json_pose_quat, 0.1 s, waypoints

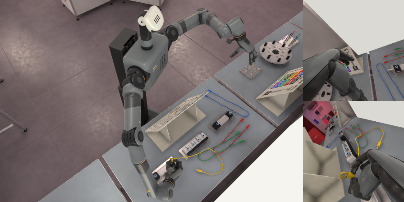R 419 -398 82, -65 67 -37, 76 57 -31, 1, tips 16 31 107, 24 52 110, 6 45 64, -14 43 57. L 554 260 403, 0 0 -100, -100 0 0, 96, tips 17 13 122, 29 -106 123, 6 -107 125, -18 -107 121. Base. Camera 517 -745 1314, -28 46 -84, 88 47 -4
{"right": {"position": [0.419, -0.398, 0.082], "rotation": [0.547, -0.448, -0.695, -0.129], "gripper": 0.001, "thumb": [0.016, 0.031, 0.107], "index": [0.024, 0.052, 0.110], "middle": [0.006, 0.045, 0.064], "ring": [-0.014, 0.043, 0.057]}, "left": {"position": [0.554, 0.260, 0.403], "rotation": [0.000, 0.707, -0.707, 0.000], "gripper": 0.096, "thumb": [0.017, 0.013, 0.122], "index": [0.029, -0.106, 0.123], "middle": [0.006, -0.107, 0.125], "ring": [-0.018, -0.107, 0.121]}, "base": [0.000, 0.000, 0.000]}

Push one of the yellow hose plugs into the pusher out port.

{"right": {"position": [0.417, -0.398, 0.072], "rotation": [0.542, -0.450, -0.698, -0.128], "thumb": [0.018, 0.040, 0.104], "index": [0.023, 0.041, 0.102], "ring": [-0.013, 0.043, 0.056]}}
